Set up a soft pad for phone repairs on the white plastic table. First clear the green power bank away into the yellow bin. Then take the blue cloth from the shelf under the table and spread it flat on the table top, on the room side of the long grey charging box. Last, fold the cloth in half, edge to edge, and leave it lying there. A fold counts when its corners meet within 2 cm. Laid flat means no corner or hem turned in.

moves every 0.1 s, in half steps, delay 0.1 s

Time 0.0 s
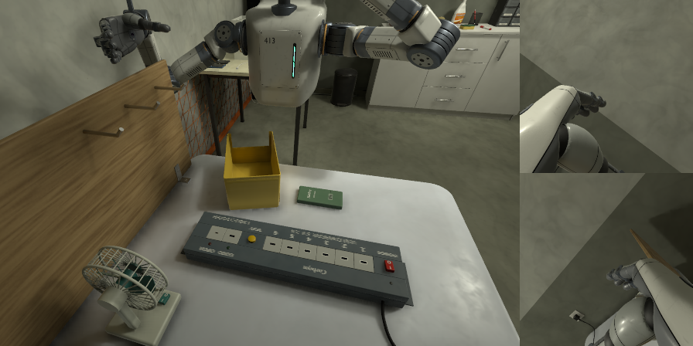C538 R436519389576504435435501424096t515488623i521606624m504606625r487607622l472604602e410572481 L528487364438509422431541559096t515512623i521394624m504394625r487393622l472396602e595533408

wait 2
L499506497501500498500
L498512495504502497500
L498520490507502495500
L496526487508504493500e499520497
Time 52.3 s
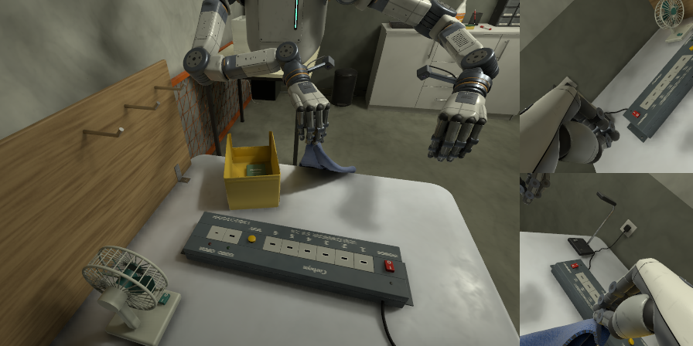C538 R528577380508595469525468409000t517540624i522548625m505548627r488547621l472549609e453548439 L590575360479592468557538573000t512452621i522454624m503448626r487449622l473447610e623525456

R485452445493506496500 L488452444498496504500t500503501e501462449
R489458454495504497500 L489458454i502496502e499464457
R489464459496504500500 L489462459499498502500t500503500m500501500e497472462
R489464459494504499500 L490462457498498504500t499503500
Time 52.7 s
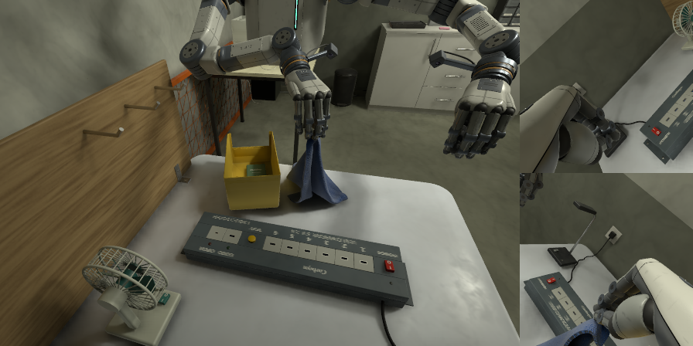C538 R525569370508594466522465409000t517541624i522548625m505548627r488547621l472549609e453544436 L588566351478592467555539574000t513452621i523453625m503448626r487449622l473447610e623518448

R489464459 L492462458496498503500
R489462459496502498500 L490462457e481530470
R487460455494504499500 L488460453499498502500t499503500i502496501e474540462
R484450443492506498500 L485450441498496504500e461546444
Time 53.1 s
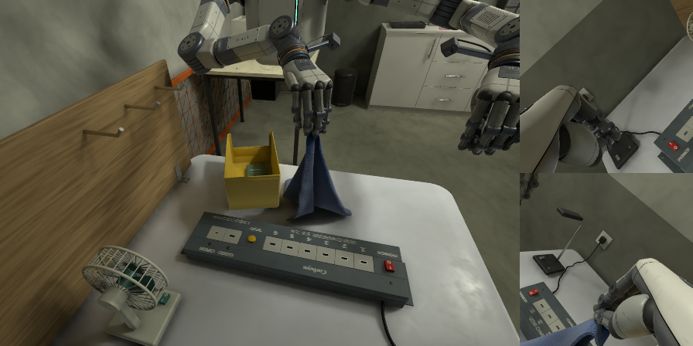C538 R522559359508592462519461410000t517541624i522548625m505549627r488547621l472549609e455538431 L585557340477591466553541574000t512453620i523453625m503449626r487449622l473447610e619522438

R484448438492506498500 L485446436t498503500e456532437
R490464461 L489464459499498502500m500499500e470514458
R496488487 L496486487
Li499500500
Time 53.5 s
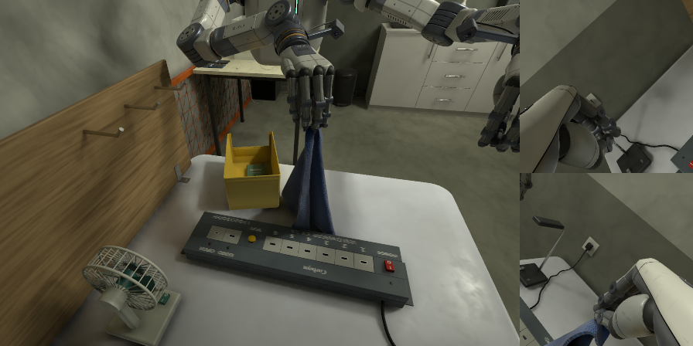C538 R520552350508591459517458411000t517541624i522548625m505549627r488547621l472549609e456533428 L583549331476591466551542575000t512454620i525449626m503448626r487449622l473447610e612527430

R502500501 Lt498501501i498501500
Lm500501500
Lt499500501i498502500
hold
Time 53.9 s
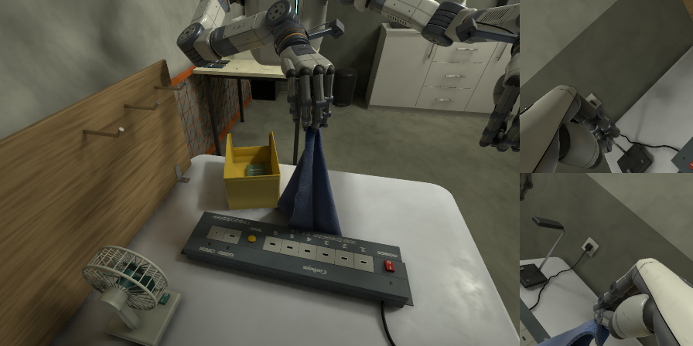C538 R520552350508591458517458411000t517541624i522548625m505549627r488547621l472549609e456533428 L583549331476591465551542575000t512455621i523449626m503448626r487449622l473447610e612527430

Lt499500500
hold
hold
hold
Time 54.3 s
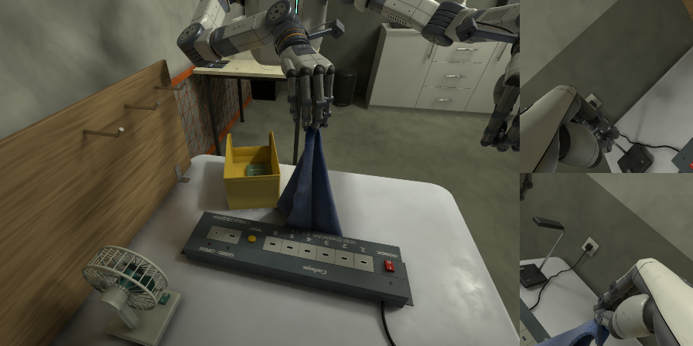C538 R520552350508591458517458411000t517541624i522548625m505549627r488547621l472549609e456533429 L583549331476591465551542575000t511455621i522451625m503448627r487449622l473447610e612527430

hold
hold
hold
hold
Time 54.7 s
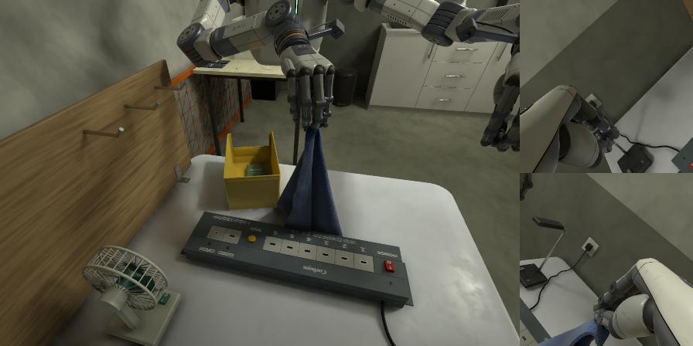C538 R520552350508591458517458411000t517541624i522548625m505549627r488547621l472549609e456533429 L583549331476591465551542575000t511455621i522451625m503448627r487449622l473447610e612527430

hold
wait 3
R502520501 L491532527504504502500m500501499
R503540499 L480566553510508503500t499503501i500498501m500499500r500498500l500498500
R503550499e503516508 L476580566512510504500t499512502i501490502m500492500r500492500l499491500
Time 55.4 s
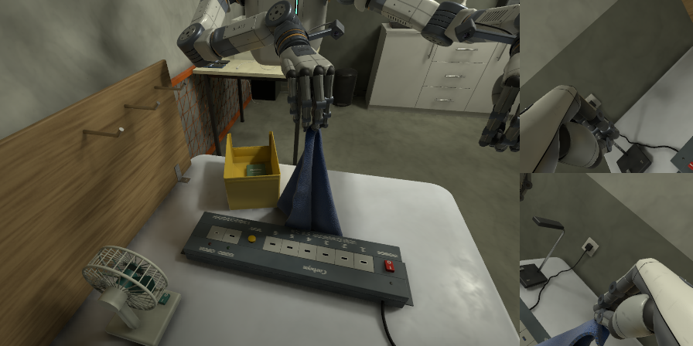C538 R520554350508591458517458411000t517541624i522548625m505549627r488547621l472549609e456534429 L582551333475591466552542575000t511455621i522451625m503448626r487449622l473447610e613527431

R503548499 L476576564512510504500i500494501m500493500l500494500
R503550499 L477580567513510505500t500518501i500484501m501487500r500485500l499488500
R504550500 L477578567513510505500t502506500i499493499m501495499r500495500l500495500
R507548499 L477576567512510504500t502513501i499487499m501487499r500488500l500487500
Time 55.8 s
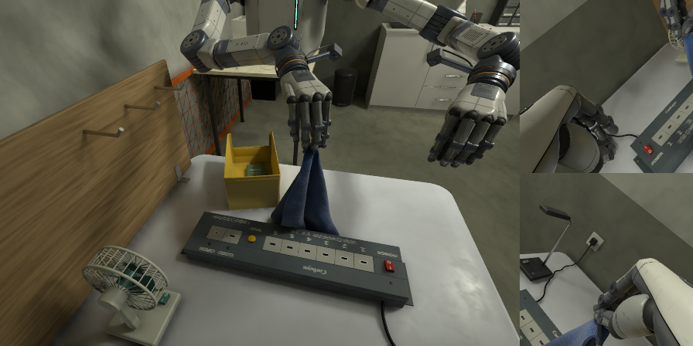C538 R521564350507591458517458411000t517541624i522548625m505549627r488547621l472549609e457538431 L577569348471593476556537574012t510468623i523442627m503440626r487439622l472439610e617530441

R507546499503500499500 L479574568513510502500t502503501i499496499m500496500r500497500l501495499
R511544501501500498500 L482572571513510502500t502510501i499489500m500489500r500490500l501490500
R513546500499498497500 L484570572510510503500l500493500
R518544500500496496500e513510505 L484570575510510503500t501505500e500518540
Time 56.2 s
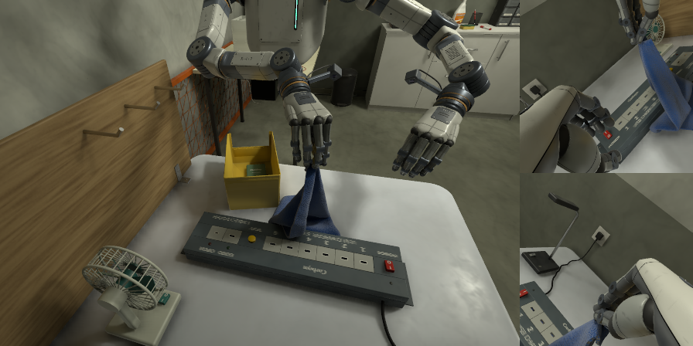C538 R523575350508591459517458411000t517541624i522548625m505549627r488547621l472549609e460543433 L572585363467594487561531573032t513477624i521431626m503430626r487430622l473428609e618534449

R520544501502496496500e512502499 L485566578508510502500e500516540
R521544502502496496500e515498496 L488564581508510502500e497518546
R522542505502496496500e517498497 L490562582508510502500t501500501m501500500e493518546
R522542505502496496500e520498497 L489562584508510502500e491518545
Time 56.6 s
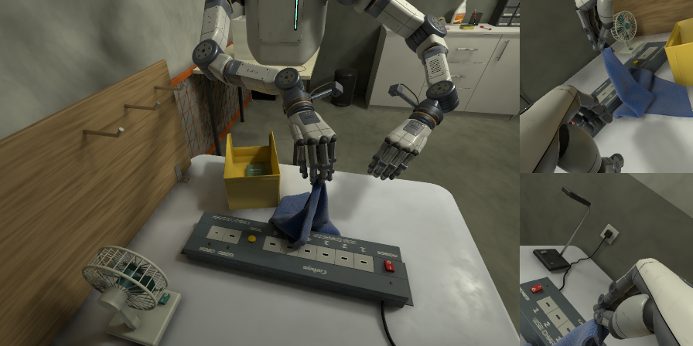C538 R527585350512591460518458411000t517541624i522548625m505549627r488547621l472549609e464544434 L569601383465594496566528570043t514482624i521425626m503424626r487425622l472423610e617539461

R519542503e522504500 L489558580508510502500i500500499
R513524500499498497500e515506501 L494536548
R504508500 L499512515
L499500502
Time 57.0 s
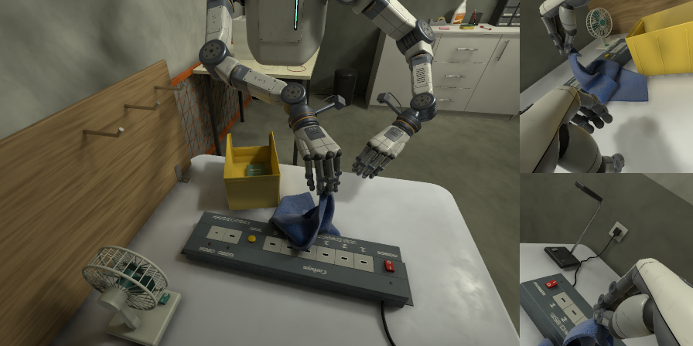C538 R531592351514591460519458411000t517541624i522548625m505549627r488547621l472549609e467544434 L567611396464593501569526568043t515482625i521425625m504424626r487425622l472423610e616542467

hold
hold
hold
hold
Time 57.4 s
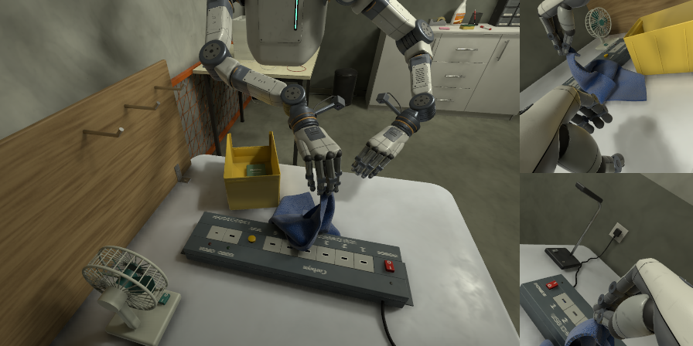C538 R531592351515590460519458411000t517541624i522548625m505549627r488547621l472549609e467544434 L567611396464593501569526568043t515482625i521425625m504424626r487425622l472423610e616541467

hold
hold
hold
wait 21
R495466502
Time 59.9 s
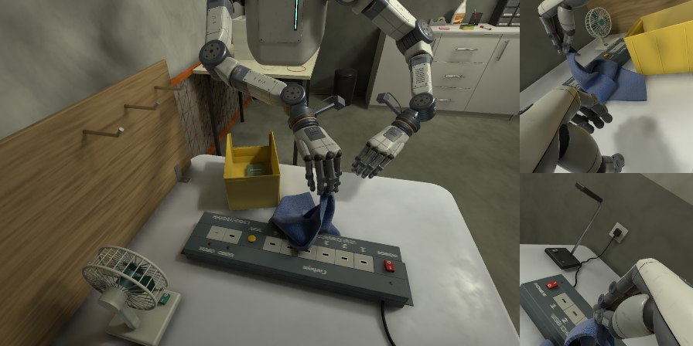C538 R531592351515590460519458411000t517541624i522548625m505549627r488547621l472549609e467544434 L567611396464593501569526568043t515482625i521425625m504424626r487425622l472423610e616541467

R491432504501502503500e468466479
R488420505500502504500e464450473
R488422505e471454478
R487422503501500503500e475460483
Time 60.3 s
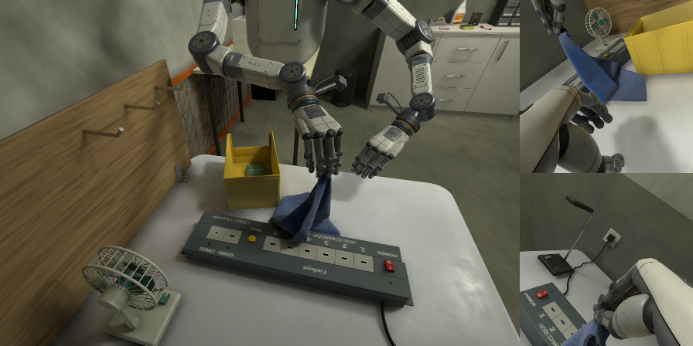C538 R528576352512591460518458411000t517541624i522548625m505549627r488547621l472549609e460536429 L567611396464593501569526568043t515482625i521425625m504424626r487425622l472423610e616541467

R487420503498500504500e477460484
R489422504498500504500
R489418504
R489422504501502503500
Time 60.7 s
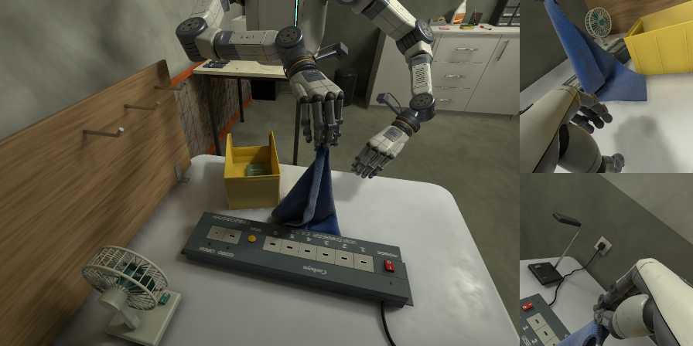C538 R526559352511591459519458411000t517541624i522548625m505549627r488547621l472549609e456528426 L567611396464593501569526568043t515482625i521425625m504424626r487425622l472423610e616541467

R489426504500502504500
R494454504
hold
R498500499
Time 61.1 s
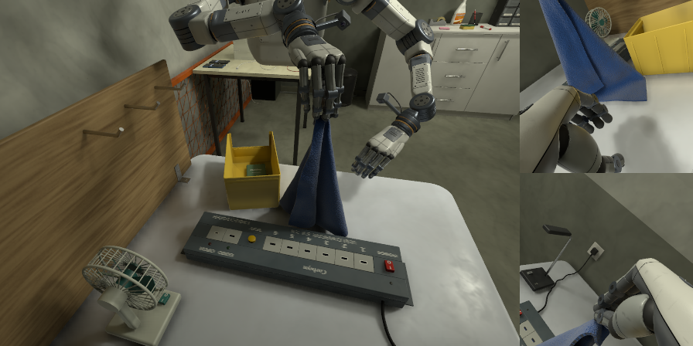C538 R524549353509591459519458411000t517541624i522548625m505549627r488547621l472549609e454523425 L567611396464593501569526568043t515482625i521425625m504424626r487425622l472423610e616541467

hold
R500500500
hold
hold
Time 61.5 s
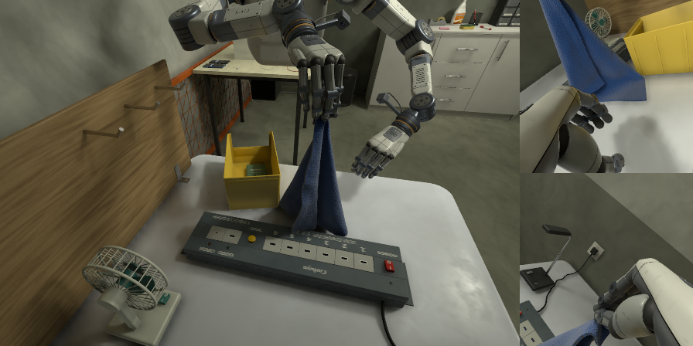C538 R524549353509591459519458411000t517541624i522548625m505549627r488547621l472549609e454523425 L567611396464593501569526568043t515482625i521425625m504424626r487425622l472423610e616541467

hold
hold
hold
hold
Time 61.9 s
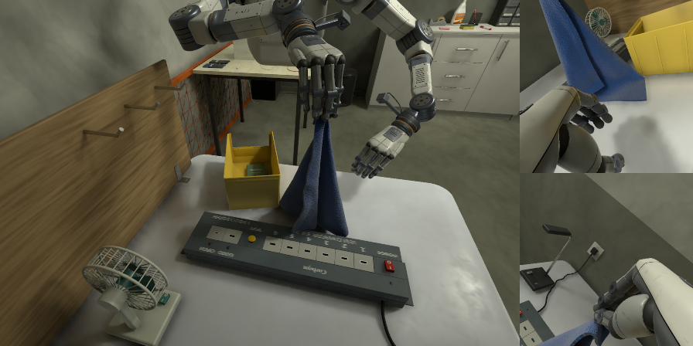C538 R524549353509591459519458411000t517541624i522548625m505549627r488547621l472549609e454523425 L567611396464593501569526568043t515482625i521425625m504424626r487425622l472423610e616541467

hold
hold
hold
hold
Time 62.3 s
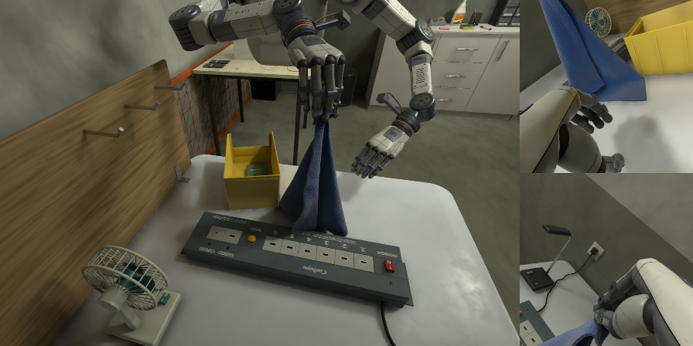C538 R524549353509591459519458411000t517541624i522548625m505549627r488547621l472549609e454523425 L567611396464593501569526568043t515482625i521425625m504424626r487425622l472423610e616541467

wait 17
R509480505506502492500 L522490505496502500500
R516458508512504486500e509474491 L545480509492502503500
R520448510514506485500 L555476515491502504500
R520452510514506485500 L554478514489500504500
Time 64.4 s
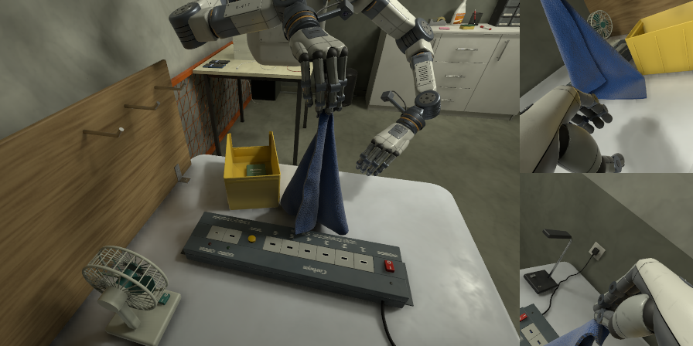C538 R527543354514592464514462409000t517541624i522548625m505549627r488547621l472549609e456519424 L573608397463593498569529566043t515482625i521425625m504424626r487425622l472422610e616540471

R520454510515504483500 L552478513490500502500
R518452509515504483500e513472493 L552478513490502502500
R520452510515506483500e511458492 L555478512491502504500
R520452510514506485500e508448493 L555478512491502504500
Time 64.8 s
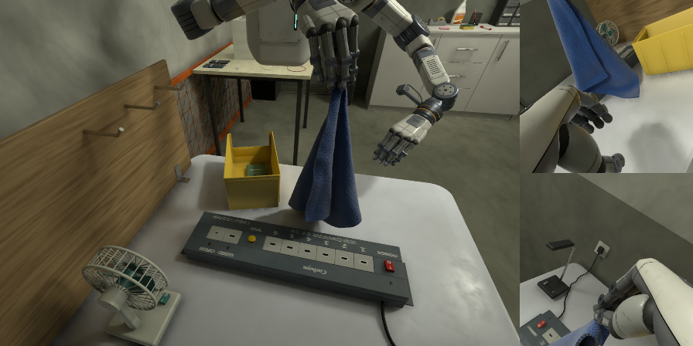C538 R531533356525593473506471404000t517541624i522548625m505549627r488547621l472549609e459513422 L585603400461592491569536563043t515482625i521425625m504424626r487425622l472422610e616539476

R521454511514504485500e506452496 L552478513490502502500
R518458509513504484500e506458496 L546480512490502502500
R511472505507504490500e504474500 L529486506
R504492502504502497500e502494501 L511496501
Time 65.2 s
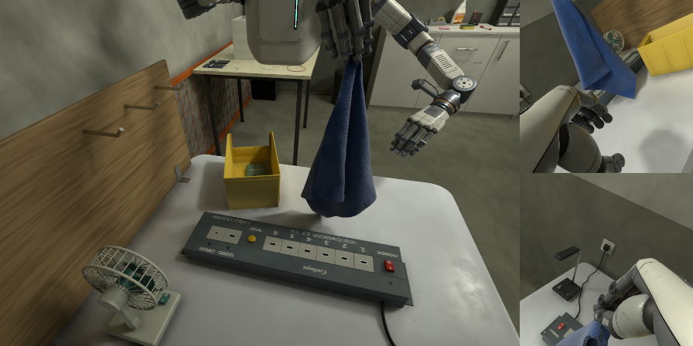C538 R536524358534592480500479402000t517541624i522548625m505549627r488547621l472549609e460505421 L595598402459590485569542559043t515482625i521425625m504424626r487425622l472422610e616538478

Re503498499
hold
hold
hold
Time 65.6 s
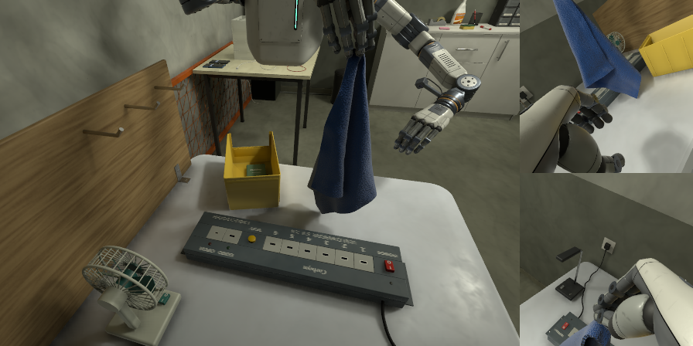C538 R536523359535592481498481402000t517541624i522548625m505549627r488547621l472549609e461504421 L596598402459590485569542559043t515482625i521425625m504424626r487425622l472422610e616538478

hold
hold
hold
hold
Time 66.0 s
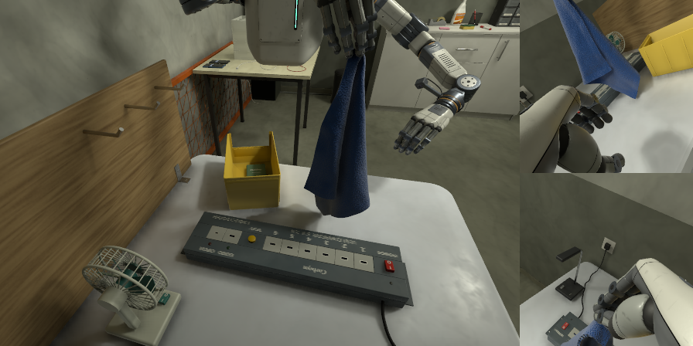C538 R536523359535592481499481402000t517541624i522548625m505549627r488547621l472549609e461504421 L596598402459590485569542559043t515482625i521425625m504424626r487425622l472422610e616538478

hold
hold
hold
hold
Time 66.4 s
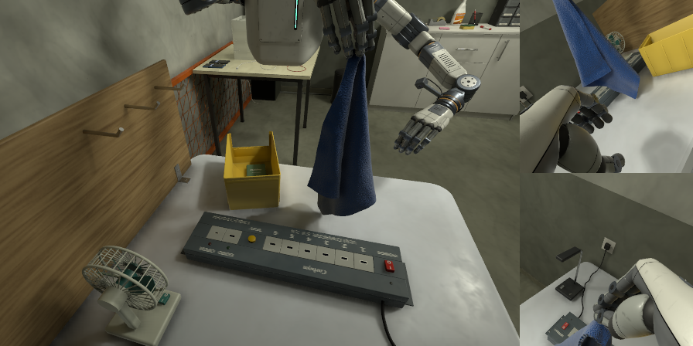C538 R536523359535592481499481402000t517541624i522548625m505549627r488547621l472549609e461504421 L596598402459590485569542559043t515482625i521425625m504424626r487425622l472422610e616538478

hold
hold
hold
hold
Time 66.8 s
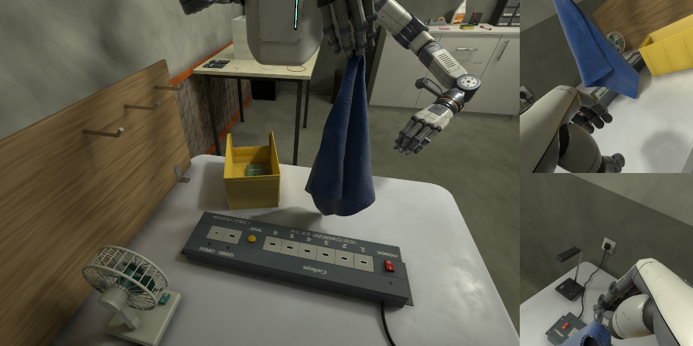C538 R536523359535592481499481402000t517541624i522548625m505549627r488547621l472549609e461504421 L596598402459590485569542559043t515482625i521425625m504424626r487425622l472422610e616538478

hold
hold
hold
hold
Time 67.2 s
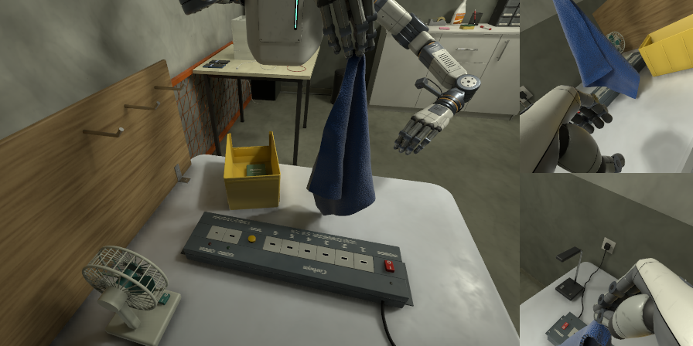C538 R536523359535592481498481402000t517541624i522548625m505549627r488547621l472549609e461504421 L596598402459590485569542559043t515482625i521425625m504424626r487425622l472422610e616538478

hold
hold
hold
hold
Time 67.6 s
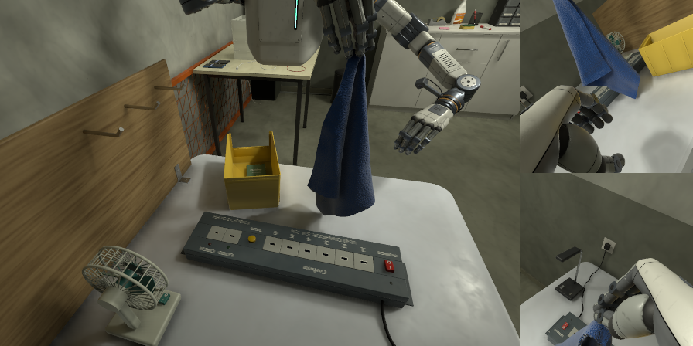C538 R536523359535592481499481402000t517541624i522548625m505549627r488547621l472549609e461504421 L596598402459590485569542559043t515482625i521425625m504424626r487425622l472422610e616538478

hold
hold
hold
hold
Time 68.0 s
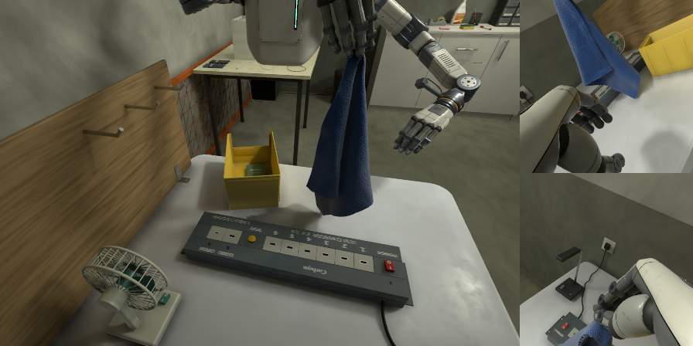C538 R536523359535592481499481402000t517541624i522548625m505549627r488547621l472549609e461504421 L596598402459590485569542559043t515482625i521425625m504424626r487425622l472422610e616538478

hold
hold
hold
hold
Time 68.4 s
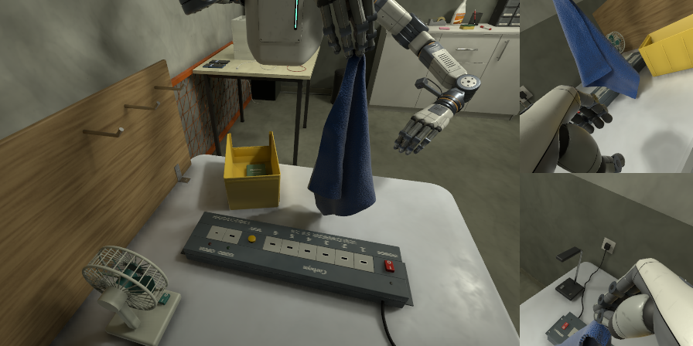C538 R536523359535592481499481402000t517541624i522548625m505549627r488547621l472549609e461504421 L596598402459590485569542559043t515482625i521425625m504424626r487425622l472422610e616538478

hold
hold
hold
hold
hold
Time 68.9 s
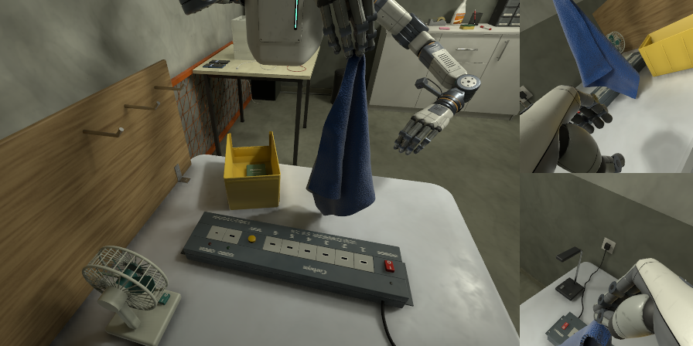C538 R536523359535592481499481402000t517541624i522548625m505549627r488547621l472549609e461504421 L596598402459590485569542559043t515482625i521425625m504424626r487425622l472422610e616538478

hold
hold
hold
hold
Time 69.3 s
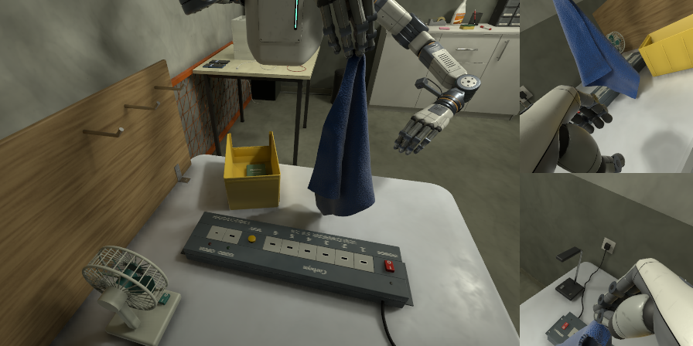C538 R536523359535592481499481402000t517541624i522548625m505549627r488547621l472549609e461504421 L596598402459590485569542559043t515482625i521425625m504424626r487425622l472422610e616538478

hold
hold
hold
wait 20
R521494529e502478501 L522506518496508494500
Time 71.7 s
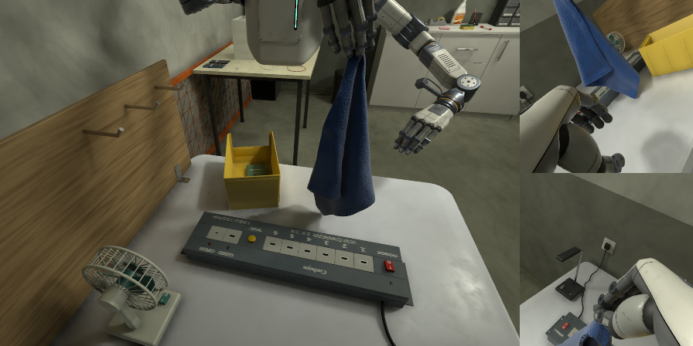C538 R536523359535592481499481402000t517541624i522548625m505549627r488547621l472549609e461504421 L596598402459590485569542559043t515482625i521425625m504424626r487425622l472422610e616538478

R544492558e511456501 L547512535491514487500
R556500571503498499500e514452503 L556514544489518486500
R552514569504496497500e519458503 L556514544489518486500
R547532562505496494500e514470503 L555516541490520484500
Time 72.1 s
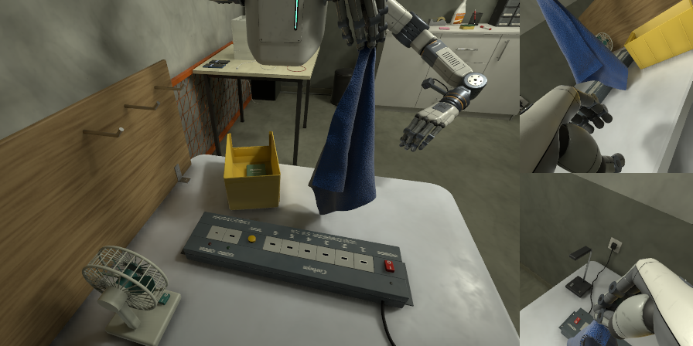C538 R545522370536592482499481402000t517541624i522548625m505549627r488547621l472549609e463497421 L605600409465592483578539549043t515482625i521425625m504424626r487425622l472422610e617537478

R543544557509494491500e513492500 L553514538492518485500
R540550554510494489500e515516496 L533508523496510491500
R539554551510494489500e516532495
R539552551509494491500e518534496 L500500500501502498500
